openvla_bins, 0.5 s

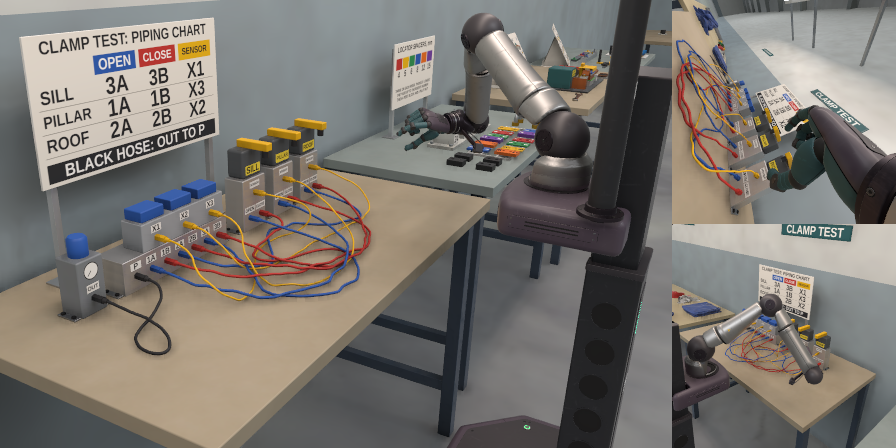R 189 -231 1892, -87 47 15, -34 -36 -87, 45, tips 15 5 121, 15 88 122, 7 43 74, -10 40 66, -21 39 59. Base. Camera 671, 2 -93 -37

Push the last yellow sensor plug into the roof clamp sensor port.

done
